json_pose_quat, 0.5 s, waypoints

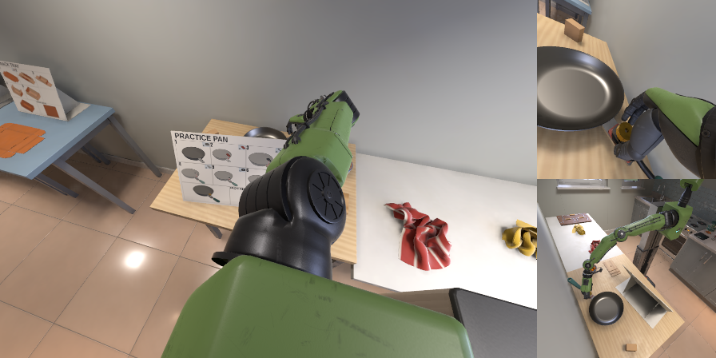R 130 -786 71, 1 1 -100, 79 -62 0, 43, tips 15 18 124, 24 75 125, 7 76 125, -10 40 66. Base. Head -74 56. Camera 69 -69 701, 15 -54 -83, -96 -27 0
{"arm": {"position": [0.130, -0.786, 0.071], "rotation": [0.002, -0.899, -0.438, -0.007], "gripper": 0.043, "thumb": [0.015, 0.018, 0.124], "index": [0.024, 0.075, 0.125], "middle": [0.007, 0.076, 0.125], "ring": [-0.010, 0.040, 0.066]}, "base": [0.000, 0.000, 0.000], "head": [-1.300, 0.970]}

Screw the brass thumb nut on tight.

{"arm": {"position": [0.131, -0.786, 0.071], "rotation": [-0.043, -0.818, -0.571, 0.060]}}
